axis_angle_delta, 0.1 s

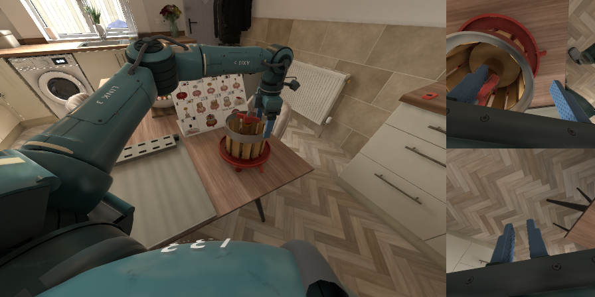R 399 -299 277, 0 0 -100, 0 100 0, 20. L 565 102 204, 0 0 -100, -86 -51 0, 94. Base. Head 26 43. Camera 104 36 507, 66 32 -68, 43 -90 0

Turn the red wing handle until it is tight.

right position: 0.0 0.0 0.0
left position: -3.4 0.2 0.1; rotation: 0.00 0.00 1.00 2.0; gripper: 9.4
base: 0.0 0.0 0.0
head: -0.1 -0.1
